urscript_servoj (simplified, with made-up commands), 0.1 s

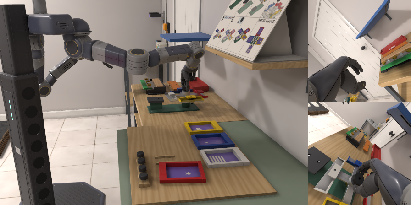R joints 70 80 -77 49 110 -81 -73, 518 -495 114, 1 1 -100, 66 75 1, 35, tips 15 22 125, 23 72 125, 6 72 125, -10 40 66, -21 39 60. L joints 44 20 -57 114 12 -48 1, 563 117 161, 63 -11 -77, -72 30 -63, 27, tips 15 -26 124, 24 -68 125, 6 -68 125, -10 -40 66, -22 -39 60. Torso joints 535. Base. Camera -716 -1370 517, 71 63 -31, 66 -75 -2
right: servoj([1.2139, 1.4042, -1.3488, 0.8475, 1.9234, -1.4111, -1.2795])
right: rq_move(161)
right: set_thumb([0.015, 0.022, 0.125])
right: set_index([0.023, 0.072, 0.125])
right: set_middle([0.006, 0.072, 0.125])
right: set_ring([-0.010, 0.040, 0.066])
right: set_little([-0.021, 0.039, 0.060])
left: servoj([0.7742, 0.3495, -0.9899, 1.9934, 0.2099, -0.8337, 0.0153])
left: rq_move(183)
left: set_thumb([0.015, -0.026, 0.124])
left: set_index([0.024, -0.068, 0.125])
left: set_middle([0.006, -0.068, 0.125])
left: set_ring([-0.010, -0.040, 0.066])
left: set_little([-0.022, -0.039, 0.060])
set_torso([0.535])
set_base([0.000, 0.000, 0.0000])

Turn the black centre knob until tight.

right: servoj([1.2091, 1.4090, -1.3513, 0.8394, 1.9219, -1.4213, -1.2852])
right: rq_move(206)
right: set_thumb([0.015, 0.024, 0.124])
right: set_index([0.023, 0.068, 0.126])
right: set_middle([0.006, 0.069, 0.125])
left: servoj([0.7752, 0.3481, -0.9903, 1.9960, 0.2097, -0.8349, 0.0146])
left: rq_move(184)
left: set_little([-0.021, -0.039, 0.060])
set_base([0.000, 0.000, 0.0002])
